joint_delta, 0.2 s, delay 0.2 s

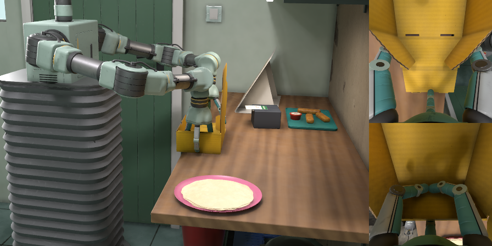R joints 80 23 -90 81 -126 98 -124, 556 -102 22, -1 6 -100, 88 -47 -3, 13, tips 0 -12 140, 8 0 137, -20 12 145. L joints 70 41 -74 90 -123 96 -129, 542 181 36, 2 -29 -96, -84 -52 14, 142, tips 0 80 146, 72 -42 146, -77 -44 143. Torso joints 345. Base. Camera 807 -1656 558, -18 94 -28, 98 20 2

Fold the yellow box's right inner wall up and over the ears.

R496506498501500495497517t500488506i508510510m497501502 L487502508496511487493495t500499500i498502501m508504504 B500500500
